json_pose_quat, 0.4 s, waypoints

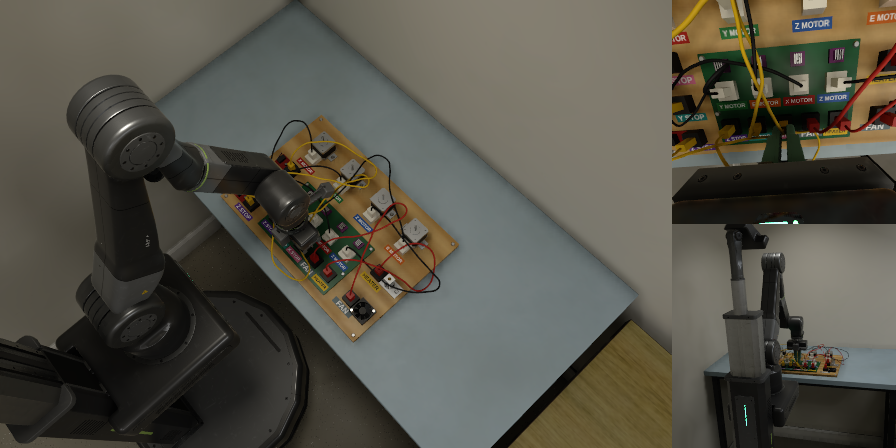R 398 -70 61, 0 0 -100, 0 -100 0, 7. Base. Camera 230 -498 1237, 20 32 -93, 74 -67 -7
{"arm": {"position": [0.398, -0.070, 0.061], "rotation": [0.002, -1.000, 0.001, -0.002], "gripper": 0.007}, "base": [0.000, 0.000, 0.000]}

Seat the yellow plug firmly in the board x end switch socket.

{"arm": {"position": [0.399, -0.070, 0.065], "rotation": [-0.001, -1.000, 0.001, -0.003], "gripper": 0.016}}
